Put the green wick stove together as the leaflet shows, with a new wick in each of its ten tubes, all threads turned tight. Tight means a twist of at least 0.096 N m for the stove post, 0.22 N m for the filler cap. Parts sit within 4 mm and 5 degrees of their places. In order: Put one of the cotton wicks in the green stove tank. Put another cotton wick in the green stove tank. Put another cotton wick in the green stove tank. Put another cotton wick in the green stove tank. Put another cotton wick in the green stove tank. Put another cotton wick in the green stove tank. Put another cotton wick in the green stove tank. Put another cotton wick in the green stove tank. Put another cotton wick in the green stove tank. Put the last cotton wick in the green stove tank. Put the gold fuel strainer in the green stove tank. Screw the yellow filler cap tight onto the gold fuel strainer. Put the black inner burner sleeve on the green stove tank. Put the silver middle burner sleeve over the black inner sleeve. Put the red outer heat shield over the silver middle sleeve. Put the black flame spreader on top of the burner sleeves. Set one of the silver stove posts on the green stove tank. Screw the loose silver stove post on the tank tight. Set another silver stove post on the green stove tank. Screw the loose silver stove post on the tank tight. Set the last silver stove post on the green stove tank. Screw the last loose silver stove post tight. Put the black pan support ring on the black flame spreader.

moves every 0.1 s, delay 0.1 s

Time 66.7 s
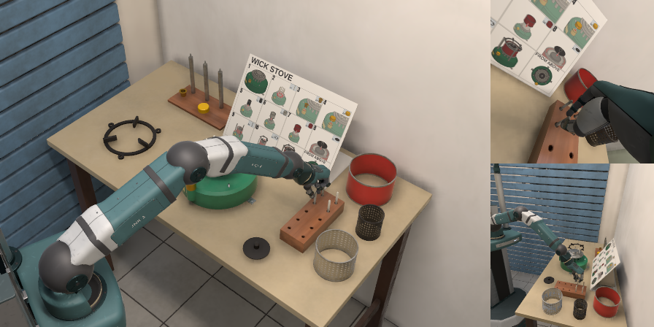C545 R557830558505600504581494559000t516535624i516557626m507543574e472734491

Rt500504500i501494500
Rt499501500i500497499
Rt500505498i501494497m500500499
Rt501508497i501492497m500500497
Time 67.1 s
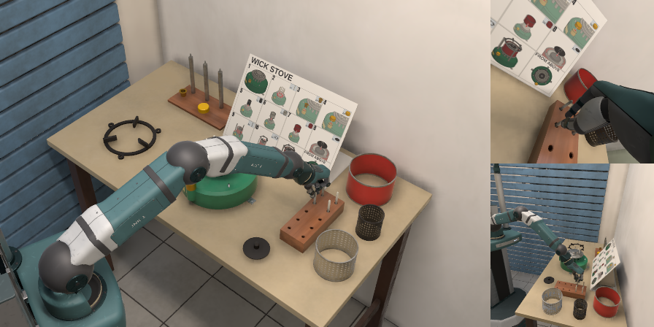C545 R557830558505600504581494559000t515536625i516554626m507543573e472734491

R500499500
R500490500t501508498i501492498m500500497
R500480500m500500497
R500470500t500506498m500500497
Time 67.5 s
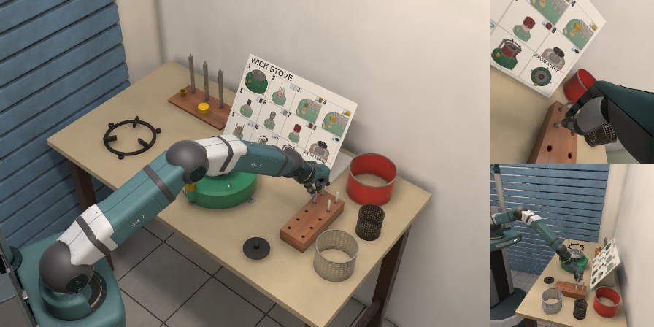C545 R557827558505600504581494559000t515537624i516554626m507543570e471732491

R497465500t500504498i501495498m500500497
R485465501500499500500
R471469503500497500500t501505499
R458474505500495500500
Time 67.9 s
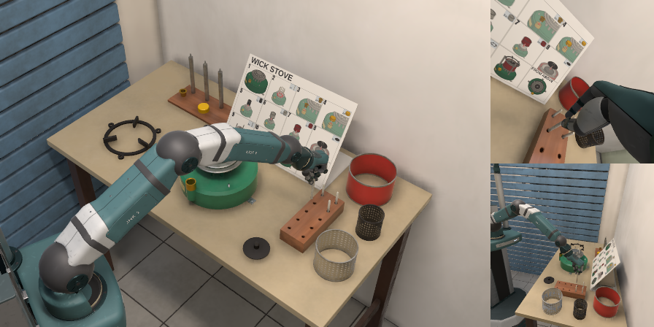C545 R551813558505600504579493560000t515536624i516554626m507543567e466721489

R449478506499494501500
R444481506499493501500t501506498
R443483507500493501500t501507498i501494498m500501500
R443484510500492501500i501493498m500501499
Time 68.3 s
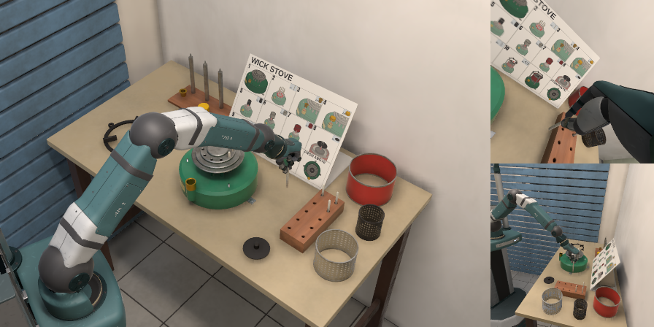C545 R530805561505600504574493567000t516537624i516554626m507544567e453707486

R443485513500492501500t500507498i501492498m500501498
R444484517500491501500t500508498
R445484520499490501500m500500498
R447483524499490501500
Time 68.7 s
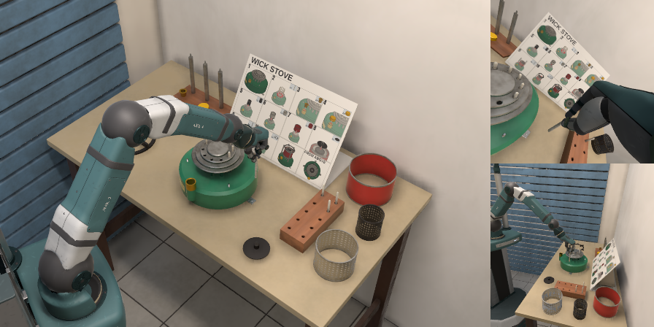C545 R508798567505600505565493576000t515537624i516554626m507545565e442698484

R449483528500490501500
R451483533500490500500
R453484536500489500500
R454486538500489500500
